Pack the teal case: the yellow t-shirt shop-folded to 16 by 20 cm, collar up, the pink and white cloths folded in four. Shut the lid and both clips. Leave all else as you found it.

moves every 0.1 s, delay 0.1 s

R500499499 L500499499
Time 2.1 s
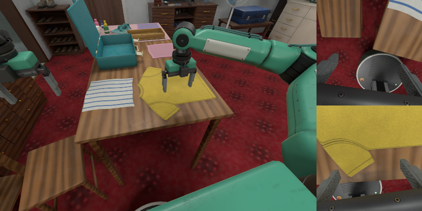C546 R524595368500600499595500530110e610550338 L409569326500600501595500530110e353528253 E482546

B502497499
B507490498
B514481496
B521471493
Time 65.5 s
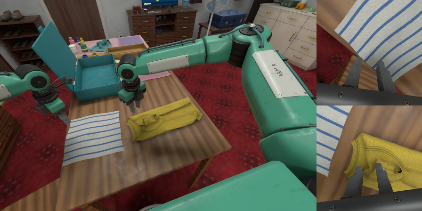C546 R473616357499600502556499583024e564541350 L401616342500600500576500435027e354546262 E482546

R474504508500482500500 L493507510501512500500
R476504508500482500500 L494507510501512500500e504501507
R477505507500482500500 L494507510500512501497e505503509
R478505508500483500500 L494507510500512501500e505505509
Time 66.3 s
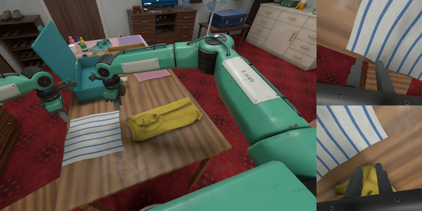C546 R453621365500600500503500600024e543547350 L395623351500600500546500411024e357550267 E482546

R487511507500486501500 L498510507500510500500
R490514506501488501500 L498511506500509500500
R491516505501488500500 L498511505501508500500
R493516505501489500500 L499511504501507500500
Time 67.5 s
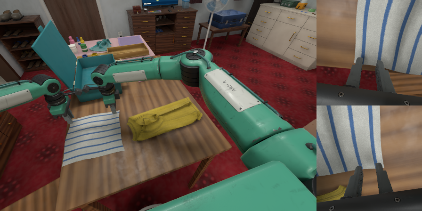C546 R445633370500600500473500596024e533557348 L393634355500600500527500404024e359555271 E482546

hold
hold
L502498500
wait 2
L501499499
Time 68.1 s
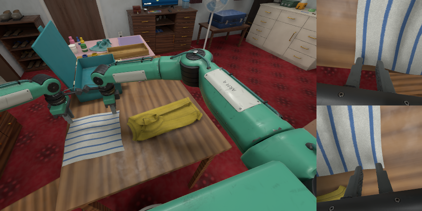C546 R445633369500600500473500596024e533557348 L393633355500600500527500404024e359555272 E482546

hold
R501501500 L501501499
R501504501 L500503500
R501508502 L499506502
R501511502 L499509503
R501511502501499500500 L500509502501500499500
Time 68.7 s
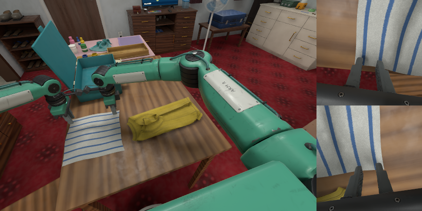C546 R445636370500600500473500596024e533560348 L393636356500600500527500404024e360557272 E482546

R501509502 L500507502
R501506501 L499504501
hold
L501500499
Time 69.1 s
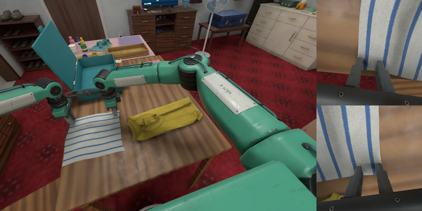C546 R445640371500600500472499596024e532561348 L392639357501600500527500404024e360558272 E482546

hold
L501499499
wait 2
R502498500
hold
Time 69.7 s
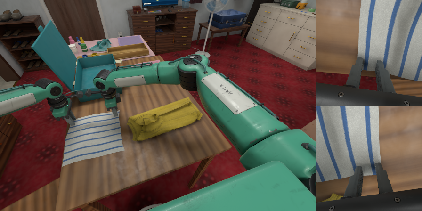C546 R445640371500600501472499596024e532561348 L392639357501600501527500404024e360558272 E482546

hold
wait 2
R501501499 L501500499
R501502499 L501502499
R501502499 L501502499
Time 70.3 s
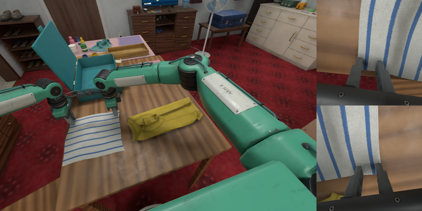C546 R445640371500600500472499596024e532562348 L392639357501600501527500404024e360559273 E482546

R501501500 L501502500
R501502500
R501502500 L501502499
R501502499
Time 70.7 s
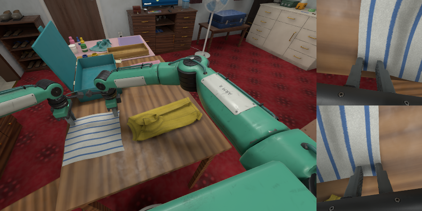C545 R445641372500600501472499596024e532562348 L392640357501600501527501404024e360559273 E482546

R501502499
hold
hold
R501502499500500500497 L501502499499500500497
L501502498
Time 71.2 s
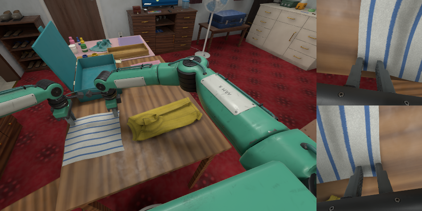C545 R445642372500600500472500596021e532563348 L392640357501600500527500404021e360559273 E482546

R502502498500500500497 L502501497500500500497
R502501497 L502502497
R502501497500500500496 L502502497500500500496
R502502497 L502501496
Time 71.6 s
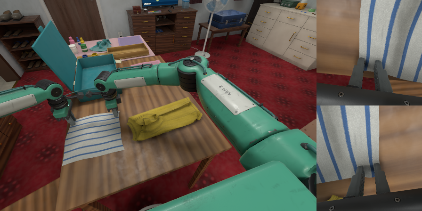C545 R445641371500600500472500596014e532562348 L392640357500600501527501404015e360559273 E482546

R502502498500500500496 L501501496499500500496
R502501497 L501502497
R502501497500500500497 L501502497500500500497
R502502497
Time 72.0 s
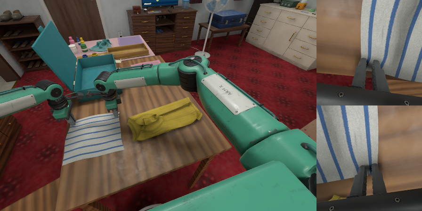C545 R445641370500600500472500596005e532562348 L393640356501600501527501404007e359559272 E482546

R502502497500500500497 L501502497499500500497
L502502496
R502502498
R502502497 L501502497
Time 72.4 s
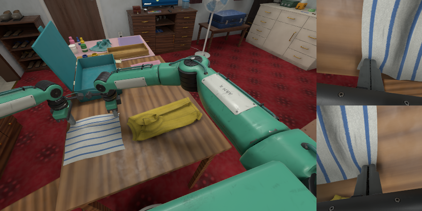C545 R445642369500600500472500596002e533562348 L393640355501600500527500404000e359559272 E482546

L501502497
hold
R502501499
hold
R502502499
hold
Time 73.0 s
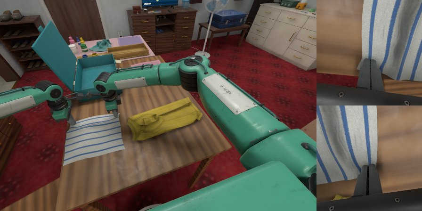C545 R446642369500600500472500596002e533562348 L393640355501600501527500404000e359559271 E482546

hold
L501495499499500501500
L500492498499500503525
L501491496
L503493494500500501525
L503497494
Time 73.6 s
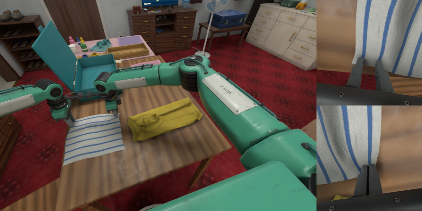C546 R446641369500600500472500596002e533562348 L393637353498600500527500404034e359557271 E482546

L502501495
L501505497
L501506498
hold
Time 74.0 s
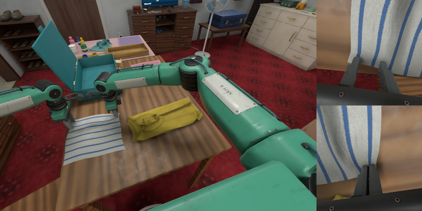C545 R446641369500600500472500596002e533562348 L393639352498600500527500404036e358558270 E482546

hold
L501499500
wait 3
L501500499
L501502499
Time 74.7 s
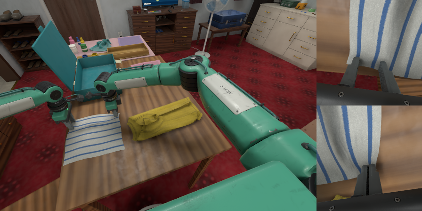C546 R446641369500600500472500596002e533562348 L393640352498600500527500404036e358558270 E482546

L501503499
L501503500
hold
L501503499499500500500
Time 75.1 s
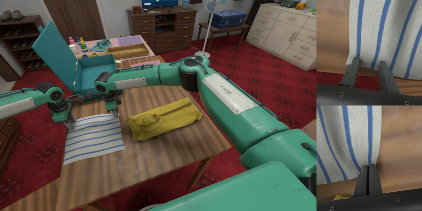C545 R446642369500600500472500596002e533562348 L393640352498600500527500404036e358559270 E482546

hold
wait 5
L501503499499500500496
hold
hold
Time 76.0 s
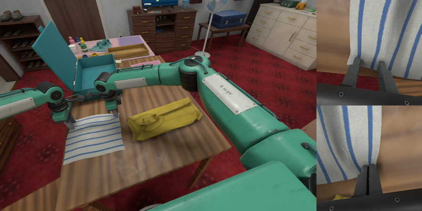C545 R446642369500600500472500596002e533562348 L393640352498600500527500404032e358559271 E482546

hold
hold
hold
hold
L501502498
hold
L501503499
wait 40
L501502498499500500496
hold
L501503498
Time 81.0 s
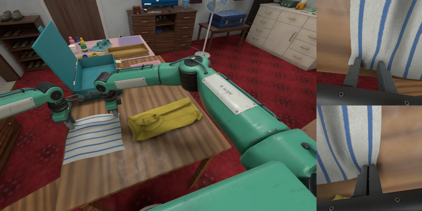C545 R446642369500600500472500596002e533562348 L393640352498600500527500404028e358559270 E482546

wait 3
L501503498499500500496
hold
L501503498499500500497
hold
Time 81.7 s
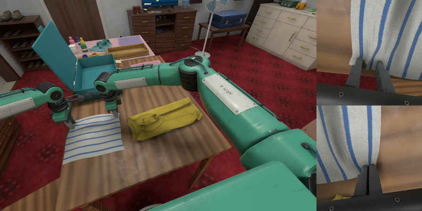C545 R446642369500600500472500596002e533562348 L393640352498600500527500404022e358559270 E482546

L501503497499500500497
hold
hold
hold
L501503498499500500497
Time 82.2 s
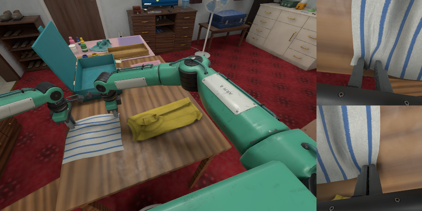C545 R446642369500600500472500596002e533562348 L394640352498600500527500404019e358559270 E482546

hold
L501504497499500500497
L501503497
L501503497499500501497
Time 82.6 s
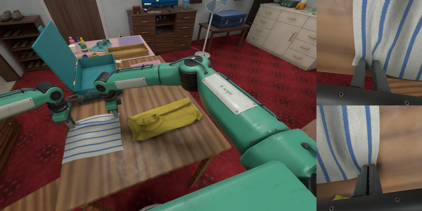C545 R446642369500600500472500596002e533562348 L394640352499600500528500404014e358559270 E482546

hold
hold
hold
L501503498499501500497
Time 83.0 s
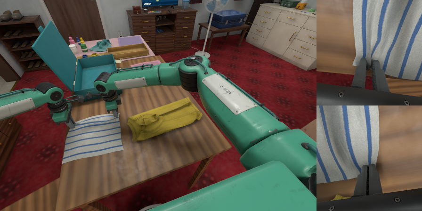C545 R446642369500600500472500596002e533562348 L394640351498600500527500404007e358559270 E482546

hold
L501503497
hold
L501503498500500500497
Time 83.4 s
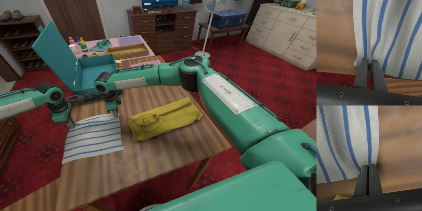C545 R446642369500600500472500596002e533562348 L394640351498600500527500404007e358559270 E482546

L501503498
L501503498499500500505
hold
L501503498499500500495
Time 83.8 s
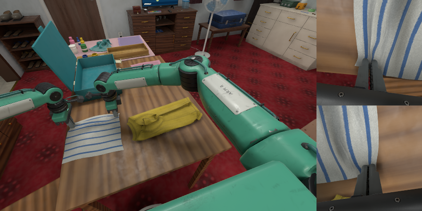C545 R446642369500600500472500596002e533562348 L394640351499600500527500404004e358559270 E482546

hold
hold
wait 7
R502498496 L502500495
R503494492 L503497492
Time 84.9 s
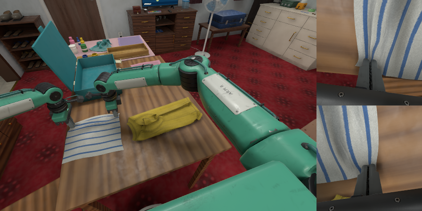C545 R446641369500600500472500596002e533562348 L394640351499600500527500404002e357559269 E482546

R504489490 L503493491
R504486488 L504490491
R505486487 L504488491
R505486487 L503488490501500501500
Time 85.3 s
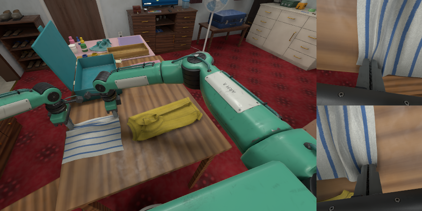C546 R447637364500600500472500596002e536559349 L395637347499600499527500404002e356557266 E482546

R504485487503500501500 L503487490503500501500
R504484485506500502500 L504487489505500501500
R505483484508500502500e507482501 L504486488508500502500
R505482484510500503500 L504486488511500503500
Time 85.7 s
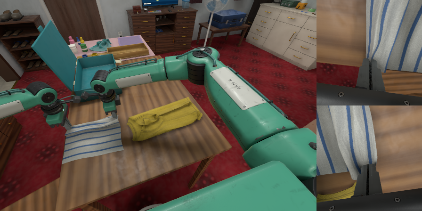C546 R448631358498600506472493596002e540553350 L396632342497600505527506404002e352554260 E482546

R505482483512500504500 L505486487513500504500
R506482483513500504500 L505486487513500504500
R506485483513500504500 L505488487513500503500
R505489483513500504500 L504491487513501503500e492497479
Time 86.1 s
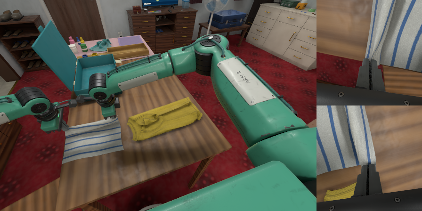C545 R450623352493597524473475593002e543544350 L397626337492597524526525407002e348553250 E482546

R505496483513500503500 L504496487514501504500
R506502483514500503500 L504501487514500504500
R506509483514500504500e488497497 L505507486513500504500
R505512483513500504500 L504509487513500504500
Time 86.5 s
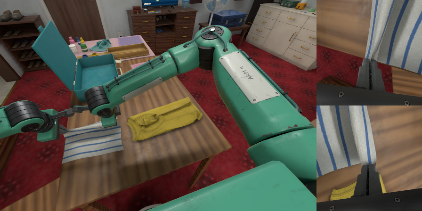C545 R452623345488589543475455586002e540541349 L399626332487589543524545414002e345555241 E482546

R505512483512501504500 L504509487513500503500
R505512484512501504500 L504509487512501503500
R505512485512500503500 L504509488512501504500
R505512485512500503500 L504508489512500503500
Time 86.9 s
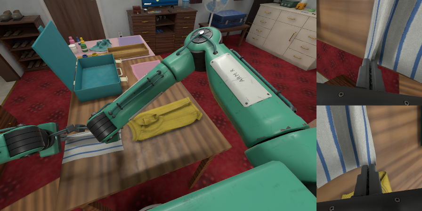C545 R454628338484579559479438576002e532544347 L400630327483579559521561424002e343561235 E482546

R505511486511500503500 L504508489511500503500
R504510486509500503500 L504507490510500503500
R504509487507500502500 L503506491508500502500
R504508489505500501500 L503506491505500501500
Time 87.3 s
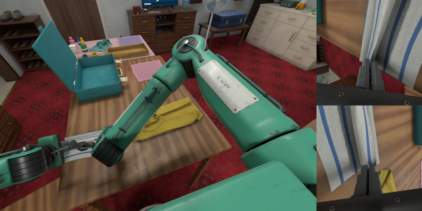C545 R456633332481568570481427566002e525549345 L401634322480568570518573434002e343566231 E482546

R504508490502500501500e491507497 L503506492
R504507491e494504498 L503504493
Re497502499 L502502496
L501500498
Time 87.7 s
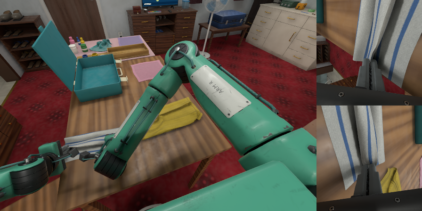C545 R457637328480566572482425564002e522551344 L402636319479566572518575436002e343568229 E482546

hold
hold
hold
R501498499500500500512 L501497499500500501512
R501497498500500500526 L501496499500500501526
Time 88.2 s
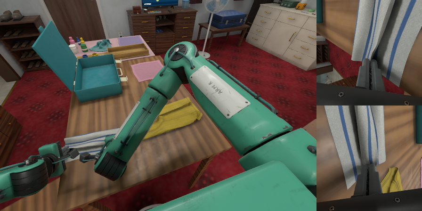C545 R457637328480566572482425564002e522551344 L402636319479566572518575436002e343568229 E482546

R502495497 L502495497
R503495495500500500512 L502495495500500500514
R503495493 L503494493
R503495490 L504496490
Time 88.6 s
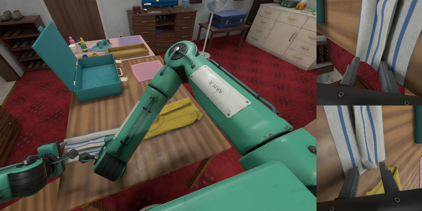C545 R457635327480566572482425564040e521550344 L402634318479566572517575436039e342568228 E482546

R504494487 L504495487
R505494485 L505494485
R506494482 L506493483
R506493482 L506493483
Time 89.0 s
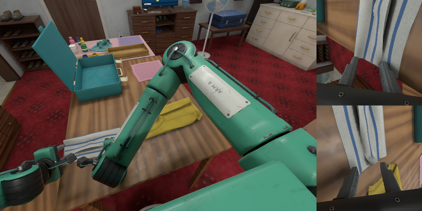C545 R459633320480566572482425564040e519550343 L404632311479566572517575436039e342567224 E482546

R505494488498502501500 L505494488498499498500
R503495495495503502500 L503495494496497496500e499492501
R503495499493505502500 L502495497495495495500
R504494499492506502500 L502494498495494494500
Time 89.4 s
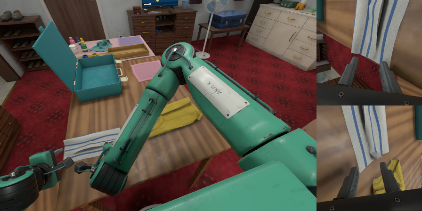C545 R460630317482570569486429569040e521551344 L405630308480570568524571434039e342565223 E482546

R505492499491506502500e517498507 L502493497493493493500
R505491499490507503500e518497507 L502492496492493493500
R506489499488508503500 L502492496492493492500
R508489499487508503500 L502492497492492491500
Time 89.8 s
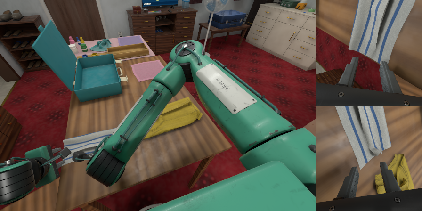C545 R462628317485578560495438579040e529551347 L406628307481578559536562430039e342562224 E482546

R509488500487509504500 L503492497491491491500
R510486501486510504500 L503490498490490491500
R511485502486510503500 L503491498490489491500
R513484502487511502500 L503491499491489491500
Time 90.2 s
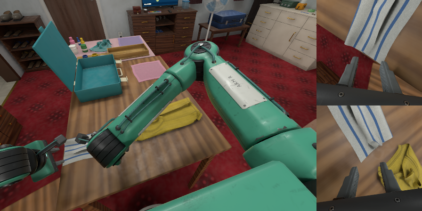C545 R465623317488588545510456589040e541552350 L406625306485588545554546429039e342559227 E482546

R516484504488512501500 L502490500492488492500
R518483505489513501500 L501490503492487493500
R520483507490513501500 L501491505492487494500
R521483508490512501500 L500492507493487495500
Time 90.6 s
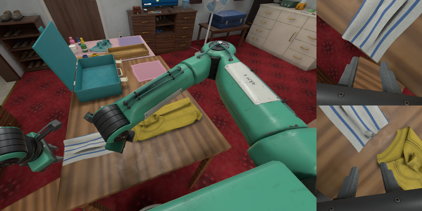C545 R473615319494596529530474592040e554552352 L407621307490595530572528437039e342557231 E482546

R522483509490512500500 L499492508493488495500
R522484509491511500500e531495499 L500492508494489495500
R520485508492509500500 L500493508495490495500e503496511
R519486507493508501500 L500494507495492496500e502495510
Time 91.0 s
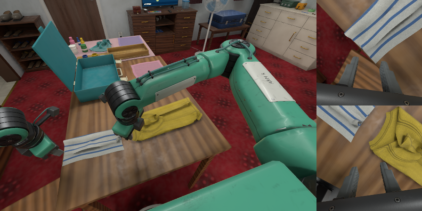C545 R480608322497598518543486589040e567549351 L406617310493598520583517447039e343555236 E482546

R516487507495507501500 L500495507496493497500
R513491505496506500500 L501496505497494498500
R508495503 L501497503
R503498501499501500500
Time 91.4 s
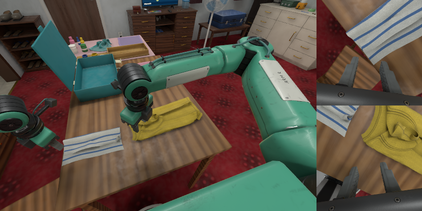C545 R486603325497599510552493585040e575549351 L406615313495599514588511454039e344553239 E482546

R501499499 L500499499500500500500
hold
hold
hold
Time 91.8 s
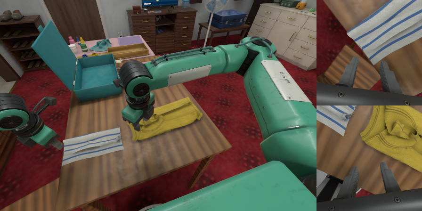C545 R487603325497599510552493585040e575549351 L406615313496599514588510455039e344554239 E482546

R493501501500497499497 L501500501499503500497
R484503503499493499494 L501500504499507500494
R477505505498490499500 L500501506498510500500
R474507506498488499495 L499502506497512500495
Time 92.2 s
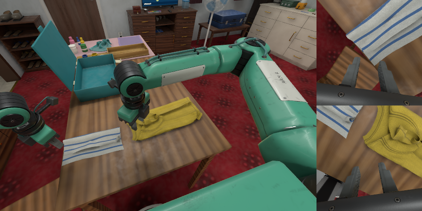C545 R481605327498600508544494589034e569550351 L406616315497599513584509447033e344554240 E482546

R471510506499486499500 L500504507497514500500
R470513506499485499494 L500506507497515500495
R470517507498483499500 L501508507496516500500
R470519507498482499495 L501509508496517500494
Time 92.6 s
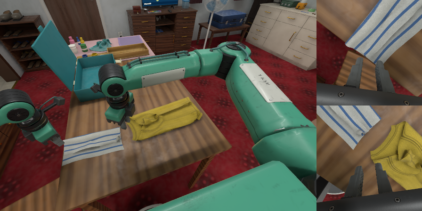C545 R467611330499600505522496597023e557554352 L405619318499600507570506429023e345555244 E482546

R472521506498482499500e473511498 L501511508496517500500e504502513
R474522506498483499496 L500512506497517500496e505502513
R477522505498483499500 L501512505497517500500e504504512
R481523505499484499500 L501512505497516501500e504504512
